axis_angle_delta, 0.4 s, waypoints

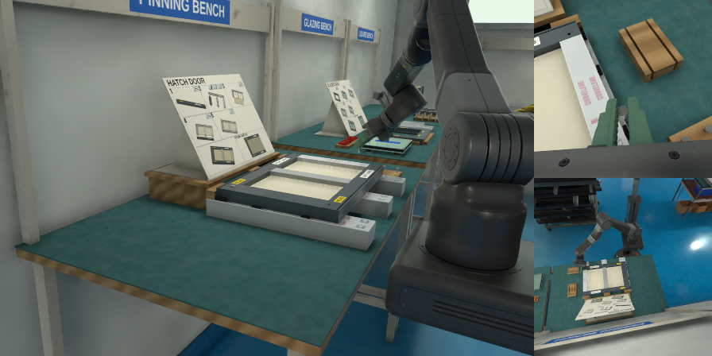R 441 -633 923, 69 -24 -68, -32 -95 0, 10. Base. Camera 56 779 1202, 44 -86 -28, -88 -47 4

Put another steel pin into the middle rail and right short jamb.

position: 9.3 11.6 0.8; rotation: 0.03 -0.02 1.00 9.4; gripper: 0.0
base: 0.0 0.0 0.0
